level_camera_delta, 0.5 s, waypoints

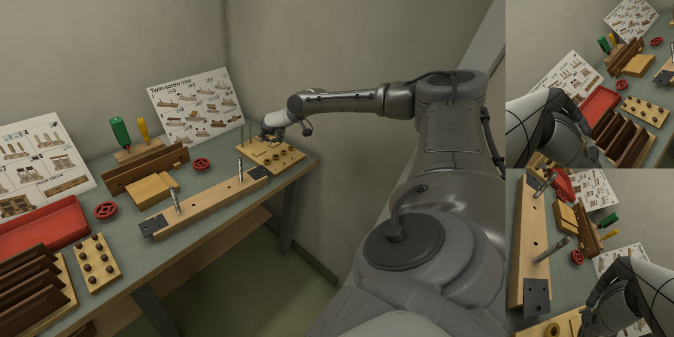R 68 510 761, -3 94 35, -99 -8 13, 0, tips 18 38 122, 19 61 124, 7 47 74, -11 45 66. L -521 360 153, 0 100 0, 35 0 -94, 8, tips 17 -33 123, 18 -68 123, 6 -47 80, -11 -43 71. Base. Head -41 40. Camera 1478, 0 65 76, 100 0 0

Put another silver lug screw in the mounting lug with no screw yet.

R436484475499467501500t500502499i500497499m500500500r500500500 L500500500500500500501t500500500i500500500m500500500r500500500 B500500500 E501500
